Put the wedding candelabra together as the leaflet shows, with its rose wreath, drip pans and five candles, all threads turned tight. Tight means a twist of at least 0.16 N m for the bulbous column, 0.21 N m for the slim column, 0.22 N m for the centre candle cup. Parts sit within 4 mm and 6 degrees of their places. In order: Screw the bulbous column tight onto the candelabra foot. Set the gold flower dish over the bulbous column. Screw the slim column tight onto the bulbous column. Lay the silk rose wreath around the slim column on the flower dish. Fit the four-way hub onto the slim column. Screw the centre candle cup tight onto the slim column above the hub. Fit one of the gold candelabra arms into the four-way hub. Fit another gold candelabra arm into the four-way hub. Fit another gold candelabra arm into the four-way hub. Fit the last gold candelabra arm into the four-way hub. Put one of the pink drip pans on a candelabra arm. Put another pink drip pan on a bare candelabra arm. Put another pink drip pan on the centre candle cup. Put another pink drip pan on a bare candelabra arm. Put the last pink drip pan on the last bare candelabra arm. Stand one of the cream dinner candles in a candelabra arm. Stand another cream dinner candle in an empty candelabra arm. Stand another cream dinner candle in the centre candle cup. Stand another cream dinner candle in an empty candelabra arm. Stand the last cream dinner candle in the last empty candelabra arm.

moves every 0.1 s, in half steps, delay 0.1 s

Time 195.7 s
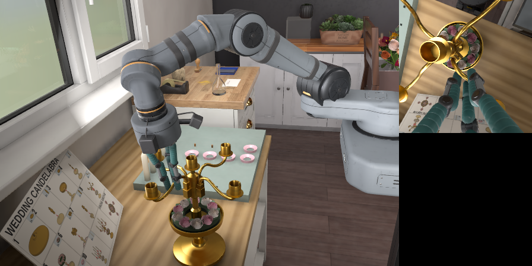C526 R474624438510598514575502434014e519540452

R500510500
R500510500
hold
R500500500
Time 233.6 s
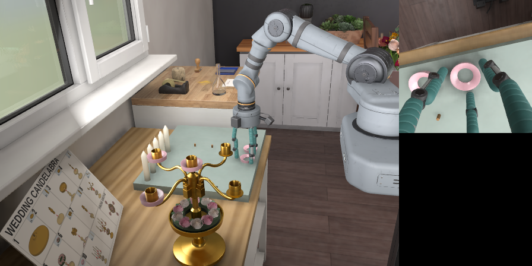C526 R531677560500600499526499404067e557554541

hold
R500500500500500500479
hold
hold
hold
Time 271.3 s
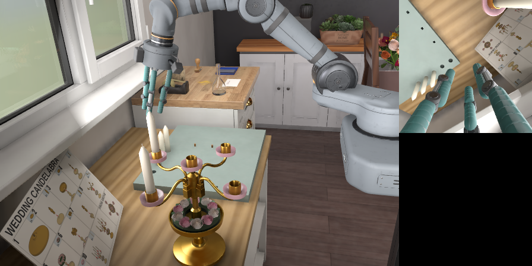C526 R454604510473596502489499401040e532531500

R478572595511496504500
R478572593511496504500
R478572593513496504500
R478572595513496506500
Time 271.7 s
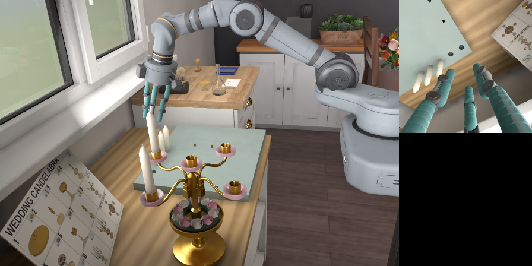C526 R449620531472595508492506401040e528541509

R478572593511496504500
R476572595511496504500
R476572589513496504500
R481570572511496504500
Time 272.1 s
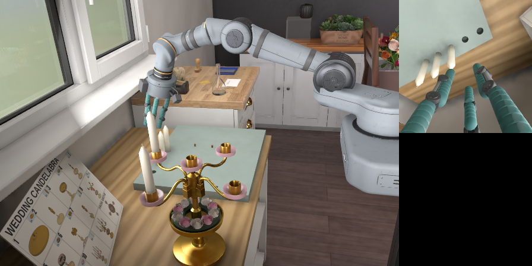C526 R445636552469594515495514401040e522554518

R486566551509498503500
R492554528
R495538507
R498518500
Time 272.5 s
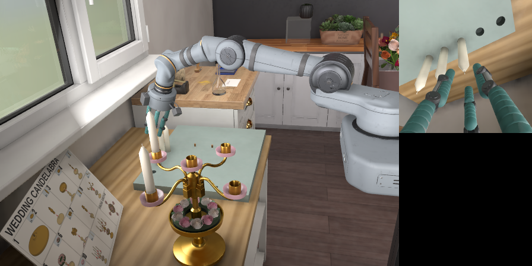C526 R443649561469593519497519402040e519567522

R498506500
hold
hold
R500514498500498502500
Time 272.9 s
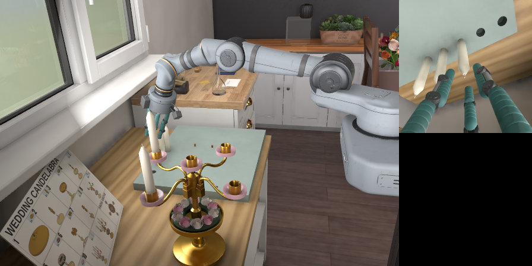C526 R443650561468593519496519402040e518569522

R500530500
R502534500
R498526498
R500514498
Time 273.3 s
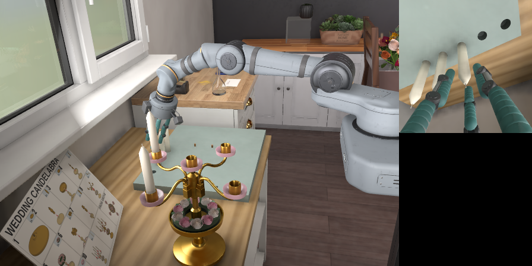C526 R443656561467593519497519402040e519571523

R500504500
hold
hold
R500500500500500500477
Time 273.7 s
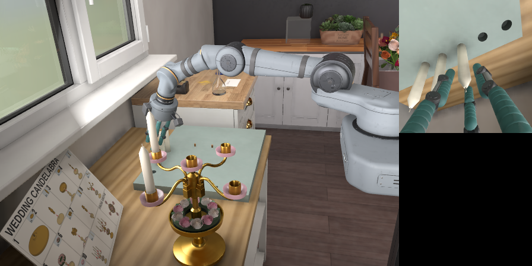C526 R443657561467593519497519402040e518573523

hold
hold
hold
hold
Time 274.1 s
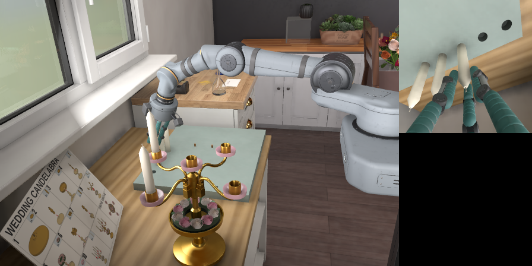C526 R443657561467593519497519402026e518572523

hold
R500496500
R500478500e502494502
R502458498
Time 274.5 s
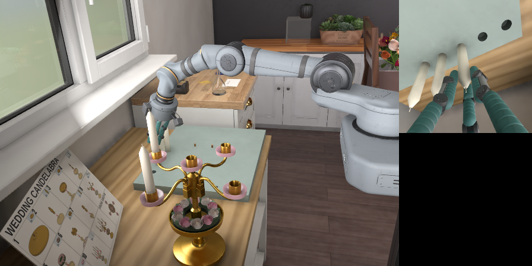C526 R443656561467593519497519402025e518572523

R506448485
R511446468
R522444444500500498500
R532440422
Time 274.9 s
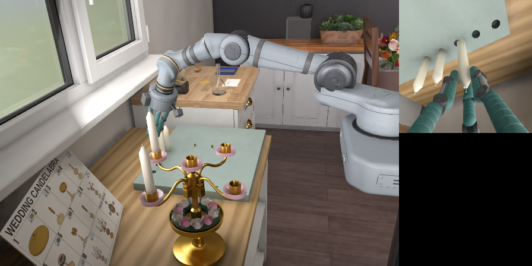C526 R444645556467592519497519402025e521564521

R536438409
R538438405
R538438407
R536438407e539444453
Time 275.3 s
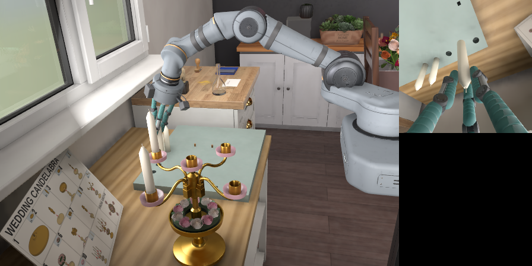C526 R452632536466592519497519402025e530546512

R536438407
R536438405
R536438405
R536440405
